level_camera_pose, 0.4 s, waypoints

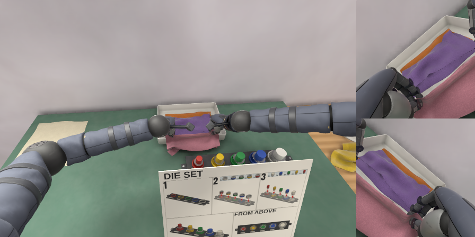R 161 588 441, -7 100 0, -21 -1 98, 0, tips 15 45 122, 25 55 125, 4 56 124, -12 52 122, -28 54 109. L -29 589 429, 6 100 1, -6 2 -100, 0, tips 16 -44 123, 22 -55 125, 4 -54 124, -13 -50 122, -27 -52 109. Base. Head 0 48. Camera 662, 0 74 67, 100 0 0
R540647360493600500479499598000t500500500i500500500m500500500r500500500l500500500 L493647357506600501494502400000t500500500i500500500m500500500r500500500l500500500 B500500500 E500500

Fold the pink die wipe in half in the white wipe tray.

R540647360493600499479500598000t506529483i495481491m501491496l500499500 L492647358506600501494502400000t504469482i497522490m501509496 B500500499
